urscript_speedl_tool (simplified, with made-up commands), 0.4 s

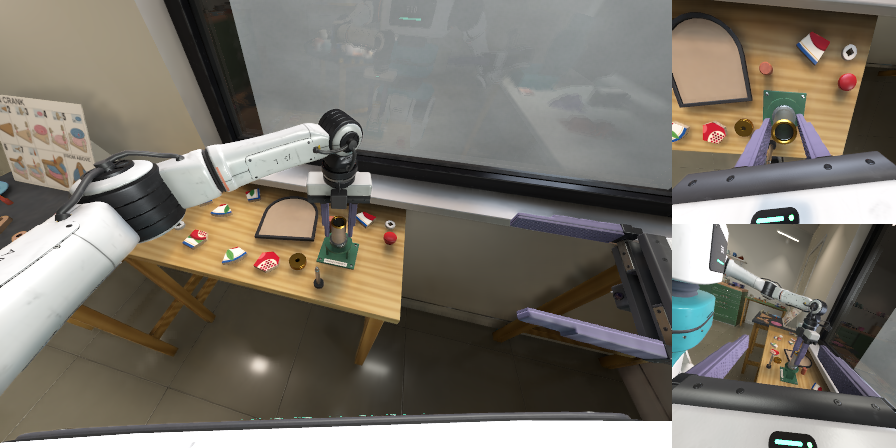R 258 262 158, -94 7 32, 30 -19 93, 128. L 7 442 363, 0 100 0, 100 0 -2, 46. Base. Camera 1326, 0 75 66, 100 0 0

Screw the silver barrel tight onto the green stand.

right: speedl(in_tool([0.000, 0.000, 0.000, 0.00, 0.00, 0.00]), a=5)
right: rq_move(0)
left: speedl(in_tool([0.001, 0.003, -0.001, 0.00, 0.00, -1.99]), a=5)
left: rq_move(163)
set_base([0.000, 0.000, 0.000])
